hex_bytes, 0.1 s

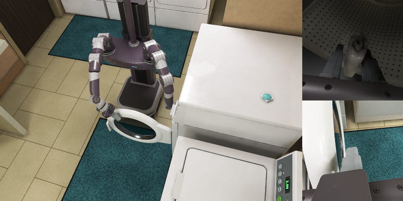R -340 1524 883, 60 75 -26, -25 -13 -96, 0. L 203 1777 1066, 80 61 1, -1 3 -100, 36. Camera 2280, -6 83 56, 100 7 0

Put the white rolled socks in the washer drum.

800800800800800800FFD7ED86E8E37EF833831B69
